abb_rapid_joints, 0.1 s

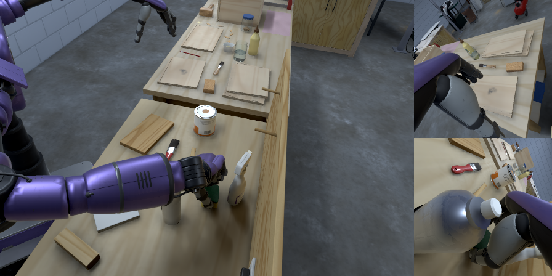R joints 50 99 -56 91 131 -51 -88, 630 -844 44, 30 -17 -94, 50 86 0, 42, tips 27 33 217, 27 126 219, 11 76 119, -17 71 107, -37 70 97. L joints 105 14 -75 91 64 -98 72, 803 -11 308, 0 0 -100, -100 0 0, 168, tips 26 19 216, 37 -182 218, 7 -183 219, -22 -184 213, -49 -181 180. Torso joints 395. Camera 211 -1388 956, 43 60 -68, 85 -53 7
T_ROB_R: MoveAbsJ [49.6,98.8,-55.7,91.4,130.6,-50.8,-88.0], vmax, fine, tool0;
T_ROB_R: g_MoveTo 41.8;
T_ROB_R: Set_thumb [26.9,33.0,217.4];
T_ROB_R: Set_index [26.7,126.2,219.3];
T_ROB_R: Set_middle [10.7,75.8,119.3];
T_ROB_R: Set_ring [-17.3,70.6,106.7];
T_ROB_R: Set_little [-36.8,69.7,96.6];
T_ROB_L: MoveAbsJ [105.0,14.0,-74.5,91.2,63.6,-98.1,71.6], vmax, fine, tool0;
T_ROB_L: g_MoveTo 168.0;
T_ROB_L: Set_thumb [26.4,18.5,216.2];
T_ROB_L: Set_index [36.8,-182.5,218.3];
T_ROB_L: Set_middle [7.0,-183.0,219.2];
T_ROB_L: Set_ring [-21.9,-183.9,212.8];
T_ROB_L: Set_little [-49.0,-180.9,179.9];
Set_torso [394.6];

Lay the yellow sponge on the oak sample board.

T_ROB_R: MoveAbsJ [50.7,99.8,-53.5,92.6,129.3,-53.1,-85.1], vmax, fine, tool0;
T_ROB_R: g_MoveTo 24.3;
T_ROB_R: Set_thumb [26.6,41.9,216.5];
T_ROB_R: Set_index [27.7,117.2,218.3];
T_ROB_R: Set_middle [11.7,75.8,114.3];
T_ROB_R: Set_ring [-17.3,71.5,101.7];
T_ROB_R: Set_little [-36.8,70.7,92.6];
